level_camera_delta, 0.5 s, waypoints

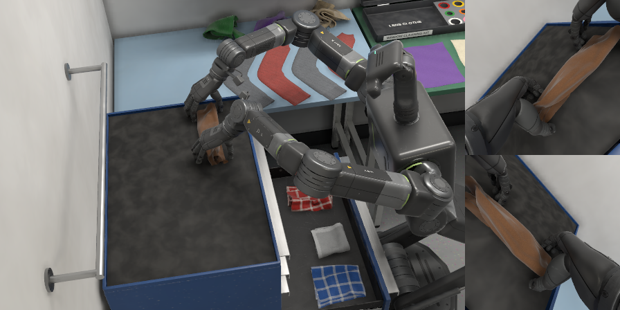R -165 1313 1466, -1 100 0, -92 -1 -38, 78, tips 15 0 124, 21 93 126, 4 94 125, -12 94 122, -28 95 107. L -133 1312 1277, -1 100 1, 99 1 -13, 74, tips 15 -2 124, 21 -91 125, 4 -91 125, -13 -92 122, -27 -93 108. Base. Camera 2286, -4 72 70, 100 6 0

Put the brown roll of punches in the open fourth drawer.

R499503500500500499481t500505500i500496500m500494500r500496500l500496502 L500504499500500499488t500494500i500507500m500505500r500505500l500504501 B500500500
